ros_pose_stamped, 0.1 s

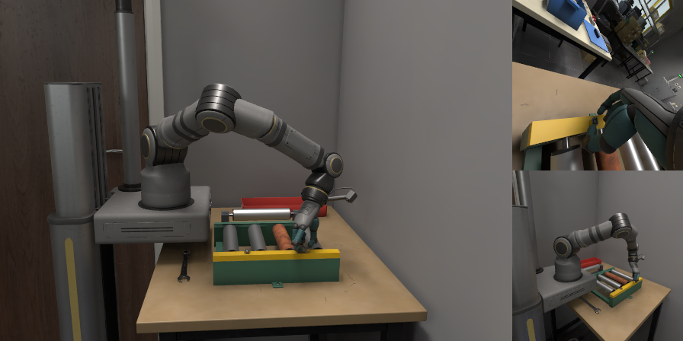R 405 -194 77, 1 0 -100, -72 -70 -1, 14, tips 14 20 90, 14 58 92, 5 36 62. Base. Camera 207 -1098 465, 9 97 -21, 100 -9 1
pose: {position: {x: 0.4049, y: -0.1937, z: 0.0773}, orientation: {x: -0.921, y: 0.390, z: -0.004, w: 0.003}}
gripper: {position: 0.0144}
thumb: {thumb_x: 0.0144, thumb_y: 0.0202, thumb_z: 0.0904}
index: {index_x: 0.0141, index_y: 0.0580, index_z: 0.0918}
middle: {middle_x: 0.0053, middle_y: 0.0365, middle_z: 0.0623}
base: {forward: 0.0000, left: 0.0000, turn_left: 0.000}

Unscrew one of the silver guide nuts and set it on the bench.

pose: {position: {x: 0.4056, y: -0.1916, z: 0.0770}, orientation: {x: -0.750, y: 0.662, z: -0.001, w: -0.001}}
thumb: {thumb_x: 0.0136, thumb_y: 0.0200, thumb_z: 0.0908}
index: {index_x: 0.0140, index_y: 0.0579, index_z: 0.0918}
middle: {middle_x: 0.0053, middle_y: 0.0366, middle_z: 0.0615}
base: {forward: 0.0001, left: 0.0000, turn_left: 0.000}
